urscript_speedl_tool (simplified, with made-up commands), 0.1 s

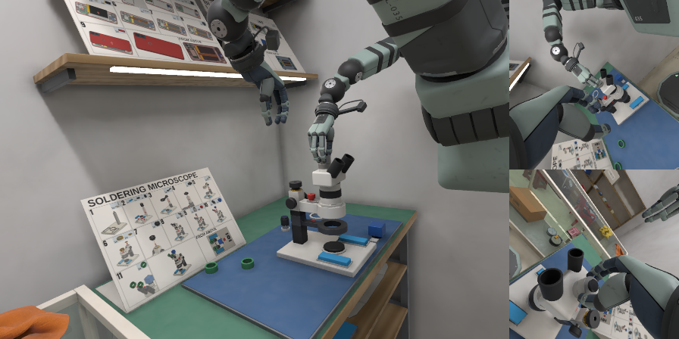R 178 124 769, 0 100 1, -65 1 -76, 28, tips 12 18 104, 20 58 106, 5 59 105, -8 34 51. L 41 5 594, 1 100 0, -59 1 -81, 30, tips 12 -18 105, 20 -60 105, 5 -61 105, -9 -34 55. Base. Camera 420, -2 18 98, 99 11 0

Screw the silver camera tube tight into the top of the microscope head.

right: speedl(in_tool([-0.005, 0.005, -0.001, -0.02, -0.03, 1.94]), a=5)
right: rq_move(214)
right: set_thumb([0.005, 0.027, -0.007])
right: set_index([0.001, -0.010, -0.006])
right: set_middle([0.000, 0.000, 0.000])
right: set_ring([0.000, 0.000, 0.000])
left: speedl(in_tool([0.000, 0.000, 0.000, 0.00, 0.00, 0.00]), a=5)
left: rq_move(160)
left: set_thumb([0.000, 0.000, 0.000])
left: set_index([0.000, 0.000, 0.000])
left: set_middle([0.000, 0.000, 0.000])
left: set_ring([0.000, 0.000, 0.000])
set_base([0.000, 0.000, 0.00])
